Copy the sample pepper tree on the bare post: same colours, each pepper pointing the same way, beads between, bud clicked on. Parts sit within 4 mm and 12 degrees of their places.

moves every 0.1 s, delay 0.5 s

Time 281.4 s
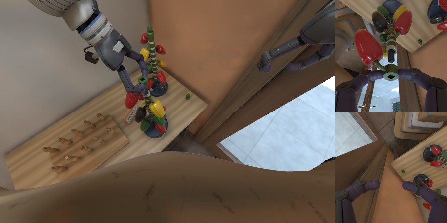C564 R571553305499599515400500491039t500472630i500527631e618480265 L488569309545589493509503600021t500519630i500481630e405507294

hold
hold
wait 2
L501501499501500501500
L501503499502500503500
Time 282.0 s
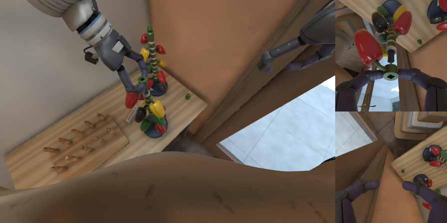C564 R571553305499599515400500491039t500472630i500527631e618481265 L488570309545589493509503600021t500519630i500481630e404508293

L501504499502500504500
L502504499502501504500
L501504499
L500504498
L499504498
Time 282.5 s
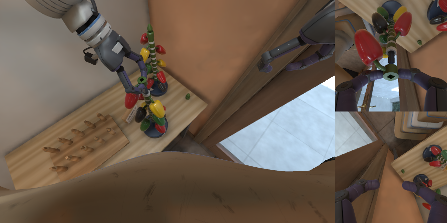C564 R571553305499599515400500491039t500472630i500527631e619481265 L488570309545589494509503600021t500519630i500481630e405508294

L499504498
hold
hold
hold
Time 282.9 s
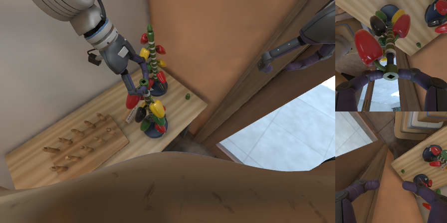C564 R571553305499599515400500491039t500472630i500527631e618480265 L488572309540591496510501600021t500519630i500481630e408507295

L499507499
L499515499
L500515499
L500510499
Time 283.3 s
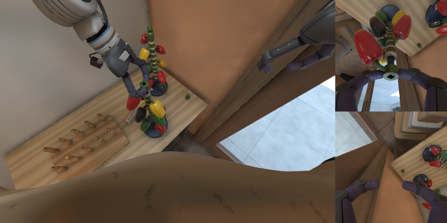C564 R571553305499599515400500491039t500472630i500527631e619480265 L488574309540591496510501600021t500519630i500481630e408508295

hold
hold
hold
R489502502501501500500 Lt500494497i500510496
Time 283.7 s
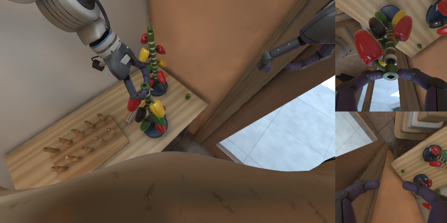C564 R571553305499599515400500491039t500472630i500527631e619481265 L488578309540591496510501600021t500518630i500481630e408510296

R478507506501502500500 Lt500499500i500501500
R468513512503505500500 L499499499t500502500i500498500
R462519516505507500500 Lt500504500i500496500
R461527520506508501500 Lt500509501i500493500
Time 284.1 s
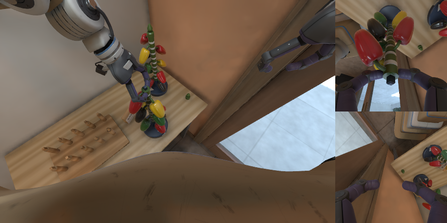C564 R571553305499599515400500491039t500472630i500527631e619481265 L488581309540591496510501600021t500518630i500481630e408512296

R464534523507509501500e457505536 Lt500508500i500492500
R470540525507509501500e457512536 Lt500505500i500496500
R476545526507508500500e460521537 L498498498
R482548526507507500500e465529535 L491491499500499500500
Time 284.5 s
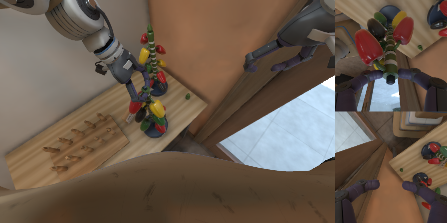C564 R563557308500599517400501495039t500472630i500527631e611479271 L488580309540591496510501600024t500519630i500479630e408512296

R486551526507507500500e468533533 L484484500500496500500
R489551525507506500500e470537529 L482483500500489502500
R491551523507505500500e473540525 L483485498500482504500
R492553523507504500500e476547524 L482486498500477505500
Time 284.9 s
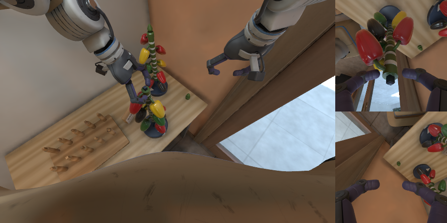C564 R547574320503597526400501510039t500472630i500527631e589483290 L488581309540591496510501600040t500528630i500472630e408512296

R493553522507504500500e481553521 L481485498499475505500
R494553522507503499500e484557517 L480487497498475505500e496481488
R494553522507503499500e488560512 L478488495498475505500e496477485
R495553521506503499500e491563507 L476488494498474505500e495477483
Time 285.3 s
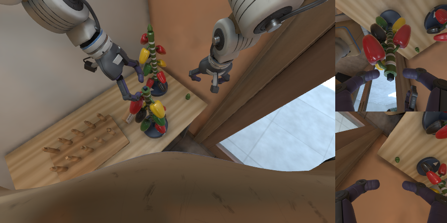C564 R541593330507594532402501518039t500472630i500527631e578494300 L483576309540592499502500600040t500528630i500472630e404509293

R497552520506502499500e494562501 L475489493497474504500e495479482
R501548520505501499500e495553497 L474490492497474504500e494481482
R504541519504501500500e498545494 L472490491496473504500e493482480
R505530515e500532495 L470490490496473503500e492484479
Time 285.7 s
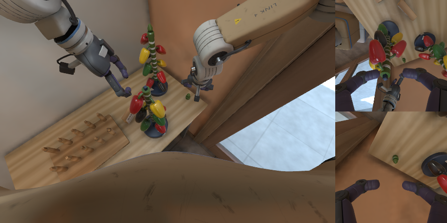C564 R537620341511591540403501525039t500472630i500527631e568522310 L473570309530595512461500592040t500528630i500472630e400499286

R505520510 L469490489497473503500e491485477
R504509505 L469488489497473502500e491486476
L469486489496474502500e491488475
L467484488496474502500e490491475
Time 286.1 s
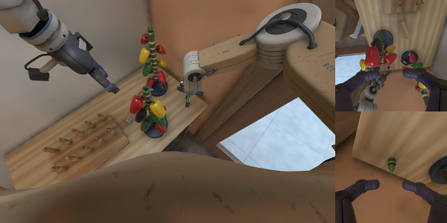C564 R536641351514588545404501528039t500472630i500527631e565545310 L461566307518597518429500571040t500528630i500472630e396491277

L467483487497475501500e490492474
R501498500 L471483488497478501500e492492475
L476485489498484501500
L488491493499492501500
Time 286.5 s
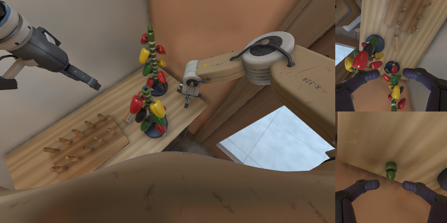C564 R537649354514588546404500529039t500472630i500527631e565550309 L447561303508598519407501537040t500528630i500472630e391485266

L497496497499497501500
hold
hold
hold
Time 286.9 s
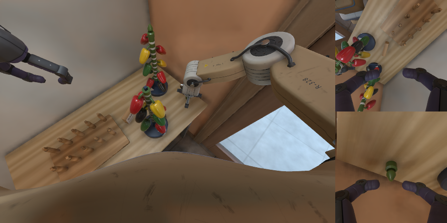C564 R537649355513588546404500529039t500472630i500527631e565550309 L434556299502599517400501506039t500528630i500472630e387483257

hold
L502498498
R500498498 L503498498
hold
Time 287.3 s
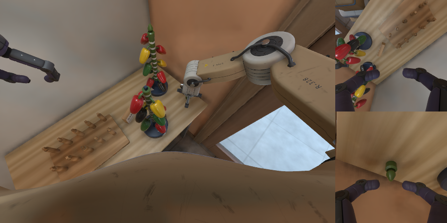C564 R537649355513588546404500528039t500472630i500527631e565549309 L431554297500599515400500498039t500528630i500472630e386483254

hold
hold
R502508503500500499500
R503517506e498520493
R504520506
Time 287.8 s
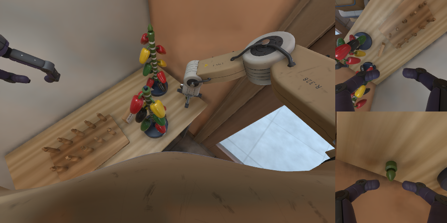C564 R537649354513588546404500528039t500472630i500527631e565549309 L431553297500599516400500498039t500528630i500472630e387482255

R504519505
R502516502
R501512499
R501508498
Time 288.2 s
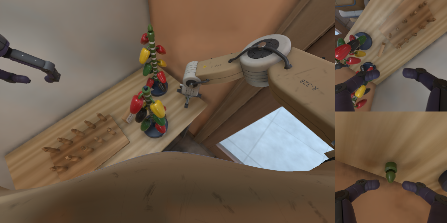C564 R537653356514588546404501528039t500472630i500527631e564554307 L431554297500599515400500498039t500528630i500472630e387482255

R502505499e500509497
Re502507498
hold
hold
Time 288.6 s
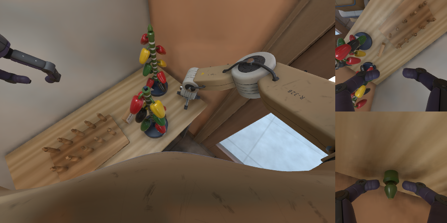C564 R538661358514588546404501529039t500472630i500527631e562560304 L431554297500599515400500498039t500528630i500472630e386482255

hold
Rt500512500i500489500
R501499499t500506498i500493497
Rt500503500i500496500
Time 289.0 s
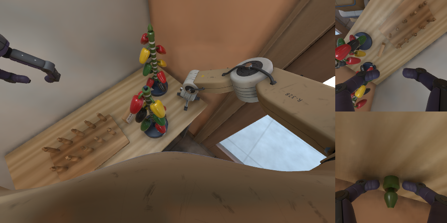C564 R538662358514587546404501529039t500472630i500527631e562562304 L431553297500599515400500498039t500528630i500472630e387482255

Rt500499499i500495498
Rt500507497i500485494
Rt500514492i500476486
Rt500517490i500475484
Rt500518490i500474484
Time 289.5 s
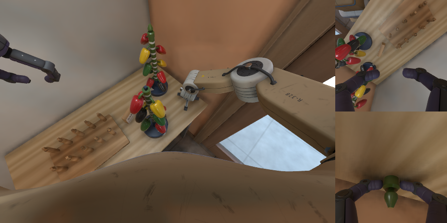C564 R538662358514587546404501529027t500478629i500521630e563562304 L431553297500599515400500498039t500528630i500472630e387482255

Rt500518491
hold
Rt500517491i500474484
R500493497t500515492i500476486
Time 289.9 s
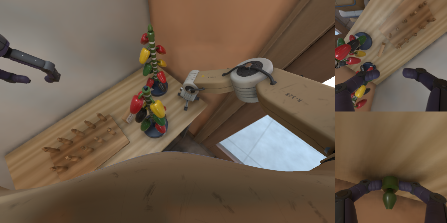C564 R538662358514587546404501528023t500479628i500518629e562562304 L431553297500599515400500498039t500528630i500472630e387482255

R500482496i500477487
R499471491t500514493i500478487
R497462483i500478488
R494453476t500513493i500479488
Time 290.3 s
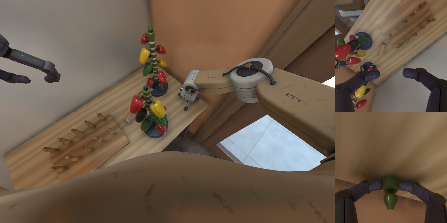C564 R538662358514587546404501528022t500479629i500518630e562562304 L431553297500599515400500498039t500528630i500472630e387482255

R493449473e505472508
R491446472e496463508
R490446472499499500500e487451506
R484449474499495499500e478442501 Le501500502
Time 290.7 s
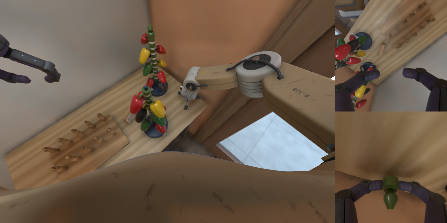C564 R537654355514587546404500528022t500479629i500518630e568555307 L431553297500599515400500498039t500528630i500472630e387482254

R475451476498490499500e469437494
R468452478497487499500e472442489
R468452481497485499500e486455489
R478449482497483500500e499454487
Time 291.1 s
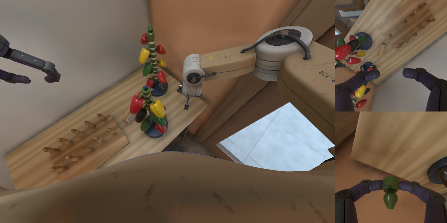C564 R533632344513587547404499528022t500479629i500518630e568538311 L431553297500599515400500498039t500528630i500472630e386482255

R494446480498481500500t500513494i500480489e517449486
R501446477498478499500e527454485
R496446473498475499500e528460484
R486453472499474500500e521470485
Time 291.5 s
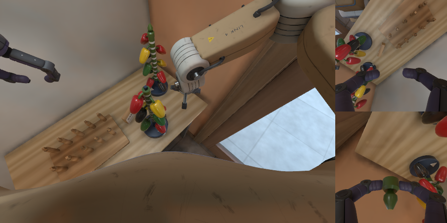C564 R521611334506588547401500512022t500479629i500518630e558515308 L431553297500599515400500498039t500528630i500472630e387482255

R476462474500474500500e511479487
R470471477500473500500e505487491
R469477480500473500500
R470481483500473501500
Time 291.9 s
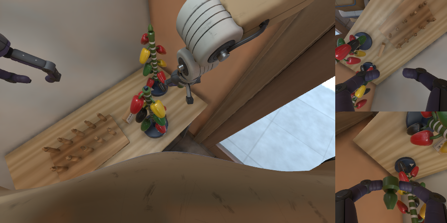C564 R517589326492589545402501482022t500479629i500518630e567495301 L431553297500599515400500498039t500528630i500472630e387482255

R472485486501474502500
R475489489501475502500
R477493491501477502500
R480497494500483502500
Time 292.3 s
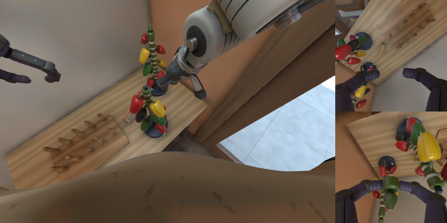C564 R506574315476589538416501445022t500479629i500518630e570488297 L431554297500599515400500498039t500528630i500472630e387482255

R485501498500489501500
R490502500500494501500
hold
hold
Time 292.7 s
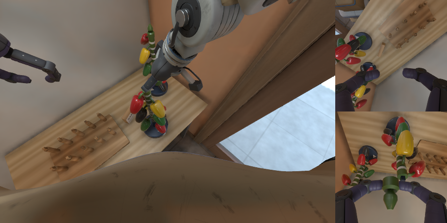C564 R493569310462588528443501418022t500479629i500518630e571490298 L431554297500599515400500498039t500528630i500472630e387482255

hold
hold
R500499499
R500501499501500501500
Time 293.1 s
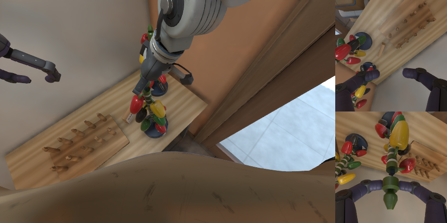C564 R487569309457588522455500411022t500479629i500518630e569492299 L431554297500599515400500498039t500528630i500472630e387482255

R500503498501500502500
R501504498500500502500
R501505498500500502500
R501505499
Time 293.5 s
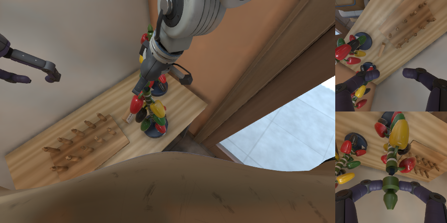C564 R487569309457588522455500411022t500479629i500518630e569492299 L431554297500599515400500498039t500528630i500472630e387482255

R501504499
R501504499
R501504498
hold
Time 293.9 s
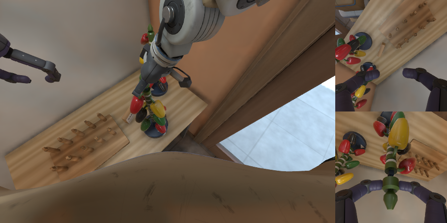C564 R486572309455586522455499411022t500479629i500518630e569494300 L431554297500599515400500498039t500528630i500472630e387482255

hold
R501504499e500501501
R501509499
R501508499
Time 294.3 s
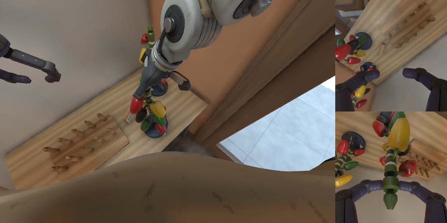C564 R486574309454586522455499411022t500479629i500518630e569495301 L431554297500599515400500498039t500528630i500472630e387482255

R502506498
hold
Rt500514493i500479489
Rt500515492i500478488
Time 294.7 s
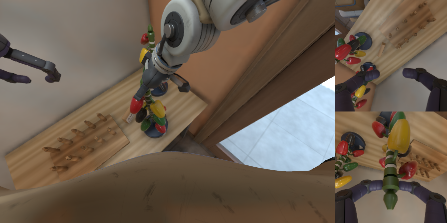C564 R486576309454586522455499411022t500479629i500518630e568495301 L431554297500599515400500498039t500528630i500472630e387482255

hold
hold
R501500498
R501496498
R501496498
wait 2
